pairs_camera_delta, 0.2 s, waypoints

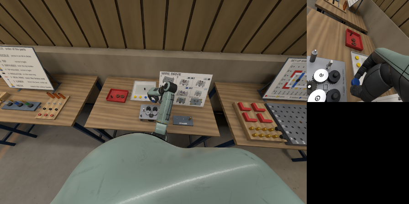R -1 -13 885, 0 54 84, -82 -49 31, 8, tips 19 37 148, 21 74 150, 8 54 76, -14 52 68. Base. Head -26 56. Camera 888, 0 -56 -83

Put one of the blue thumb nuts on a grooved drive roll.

position x=+10 y=+66 z=-45 rotation rx=-1.0 ry=-3.2 rz=-5.1 grip=-8 thumb thumb_x=+1 thumb_y=+13 thumb_z=-4 index index_x=+1 index_y=-12 index_z=-4 middle middle_x=+0 middle_y=+0 middle_z=+0 ring ring_x=+0 ring_y=+0 ring_z=+0 | head pan=+0.2 tilt=+0.0
